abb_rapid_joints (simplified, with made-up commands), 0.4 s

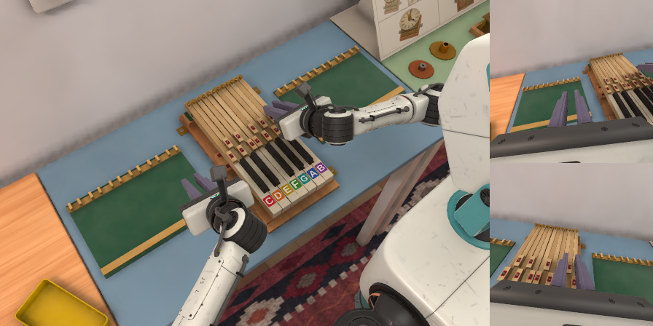R joints 60 19 -68 110 12 -97 -108, 584 -60 972, 80 -6 -59, -7 -100 0, 17. L joints 68 70 -65 139 42 -71 -117, 507 235 1028, 79 -11 -60, -14 -99 0, 17. Torso joints 354. Base. Camera 72 448 1870, 41 -33 -85, -63 -78 0
T_ROB_R: MoveAbsJ [60.4,19.1,-68.1,109.6,12.1,-97.3,-108.1], v10, fine, tool0;
T_ROB_R: g_MoveTo 16.7;
T_ROB_L: MoveAbsJ [68.0,70.4,-65.0,138.7,41.8,-71.0,-116.5], v10, fine, tool0;
T_ROB_L: g_MoveTo 16.7;
Set_torso [354.2];
Set_base [0.0,0.0,0.0];

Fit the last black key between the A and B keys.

T_ROB_R: MoveAbsJ [60.2,24.2,-66.0,119.2,14.9,-101.4,-108.6], v150, fine, tool0;
T_ROB_R: g_MoveTo 56.7;
T_ROB_L: MoveAbsJ [68.1,70.5,-64.8,138.5,42.5,-70.8,-116.6], v10, fine, tool0;
T_ROB_L: g_MoveTo 56.7;
Set_base [-0.3,-0.1,0.0];
